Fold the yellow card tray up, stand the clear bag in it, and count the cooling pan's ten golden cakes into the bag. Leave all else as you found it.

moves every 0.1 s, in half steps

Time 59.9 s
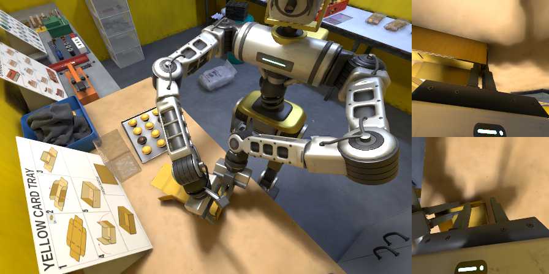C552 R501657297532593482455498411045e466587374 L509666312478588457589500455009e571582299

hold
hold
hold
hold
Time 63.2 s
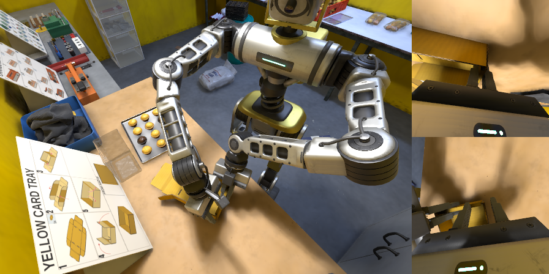C552 R501657297532593482455498411045e467587374 L509666312479588457589500455009e571582299

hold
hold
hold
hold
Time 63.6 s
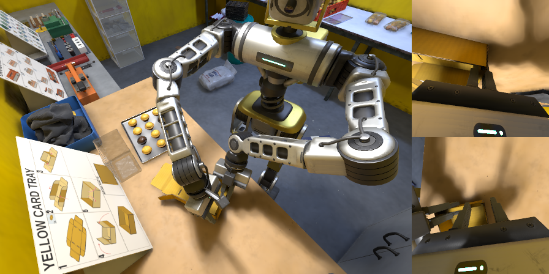C552 R501658297532593482455498411045e467587374 L509666312479588457589500455009e571582299

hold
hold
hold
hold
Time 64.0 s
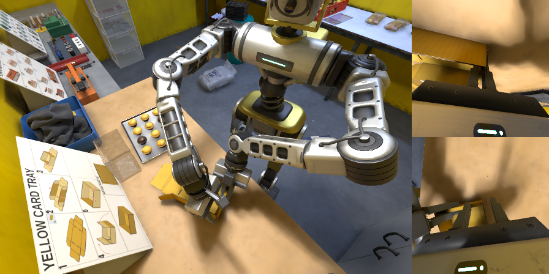C552 R501658297532593482455498411045e467587374 L509666312479588457589500455009e571582299

R494550502
hold
hold
hold
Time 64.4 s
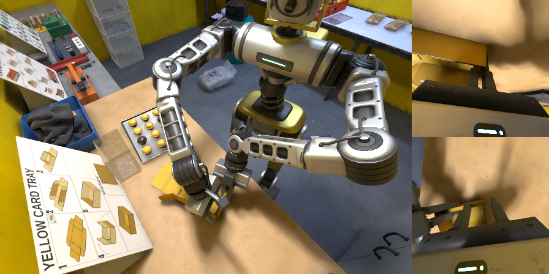C552 R501658297532593482455498411045e467587374 L509666312479588457589500455009e571582299

hold
hold
L498502500
hold
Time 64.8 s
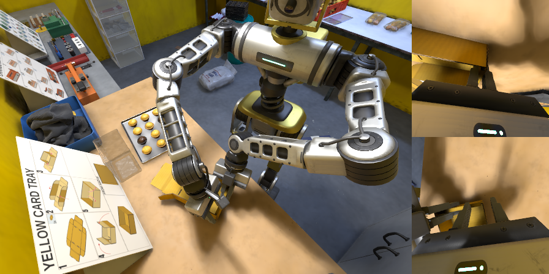C552 R501658297532593482455498411045e467587374 L509666312479588457589500455009e571582299

hold
hold
R494550502
hold
